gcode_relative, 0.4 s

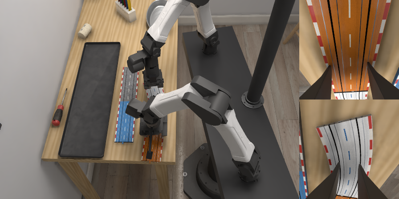R 336 -171 39, 0 27 -96, -100 5 1, 29. L 366 68 20, -5 -36 -93, 99 -17 1, 56. Camera 372 696 1180, -1 -57 -82, -99 12 -8

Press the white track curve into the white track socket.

T1 G91 G1 X14.2 Y-73.1 Z-10.8 A-4.8 B-0.9 C5.9 S14.9
T2 G91 G1 X0.0 Y0.0 Z0.0 A0.0 B0.0 C0.0 S56.0
